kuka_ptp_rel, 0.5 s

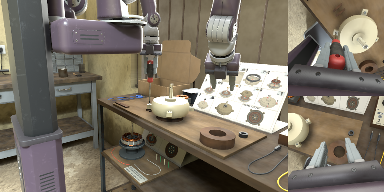R joints 40 34 35 117 120 43 -9, 388 -293 221, 58 28 -76, 45 -89 2, 46. L joints -22 23 38 104 1 16 -115, 357 65 228, -1 0 -100, 69 -72 0, 31. Torso joints 886. Base. Camera -242 -705 352, 57 78 -24, 81 -59 1

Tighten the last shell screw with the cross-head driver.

L: PTP_REL {A1 -0.05, A2 0.12, A3 -0.05, A4 -0.17, A5 0.35, A6 0.28, A7 -3.26}
L: GRIP(22.5)
